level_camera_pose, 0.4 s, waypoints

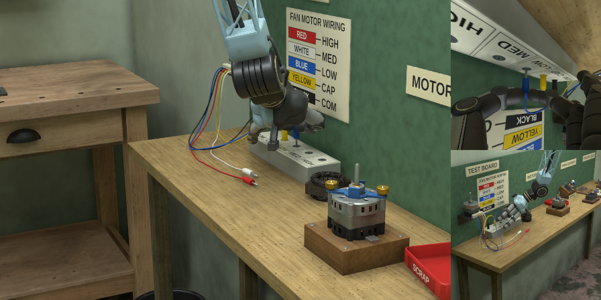R 141 436 1577, 32 58 75, -93 2 38, 5, tips 0 -15 158, 30 94 177, 0 13 160, -30 94 177. Camera 522, -1 29 96, 100 3 0
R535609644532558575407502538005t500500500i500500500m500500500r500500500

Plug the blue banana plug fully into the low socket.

R535611644532558575407502538000t500507495m500490495r500499500
